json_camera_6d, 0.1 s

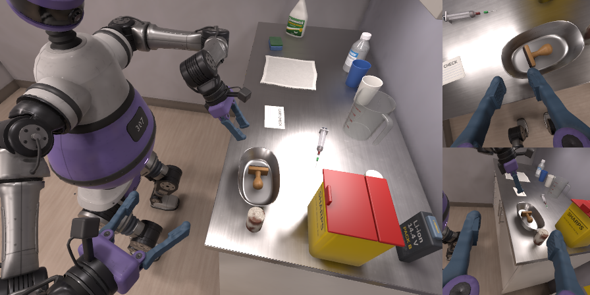R -114 120 423, 46 -45 76, 87 40 -29, 100. L 58 -52 679, 53 65 55, -25 74 -63, 35. Camera 639, 0 -64 -77
{"right": {"position": [-0.114, 0.120, 0.423], "rotation": [0.172, -0.798, -0.578, 0.871, 0.397, -0.290], "gripper": 0.100}, "left": {"position": [0.058, -0.052, 0.679], "rotation": [0.809, -0.195, -0.554, -0.251, 0.738, -0.627], "gripper": 0.035}}

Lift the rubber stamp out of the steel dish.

{"right": {"position": [-0.114, 0.120, 0.423], "rotation": [0.171, -0.797, -0.578, 0.871, 0.397, -0.289], "gripper": 0.100}, "left": {"position": [0.075, -0.010, 0.678], "rotation": [0.860, -0.217, -0.463, -0.157, 0.750, -0.642], "gripper": 0.035}}
